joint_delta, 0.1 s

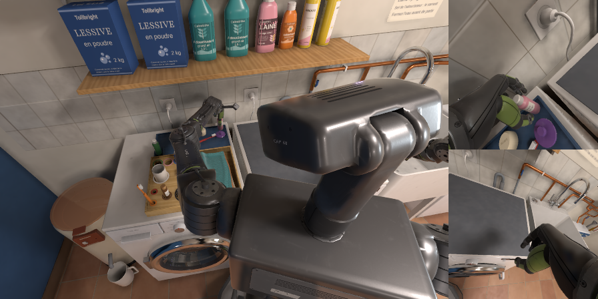R joints 48 79 -38 128 70 -70 50, 426 -286 213, 0 18 -98, 100 1 1, 13, tips 15 27 125, 15 67 126, 6 44 74, -9 40 66, -21 39 60. L joints 72 36 -74 43 58 -43 26, 715 392 71, 10 3 -99, -97 -20 -11, 49, tips 15 -15 124, 23 -79 126, 6 -78 126, -10 -40 66, -21 -39 60. Torso joints 466. Base. Camera -166 101 788, 67 21 -72, 26 -96 -5

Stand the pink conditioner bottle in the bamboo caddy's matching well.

R500500500500500500500499t500500500i500500500m500500500r500500500l501500499 L501500500501500499500496t500495500i500502500m500503500r500500499l500500499 B500500500
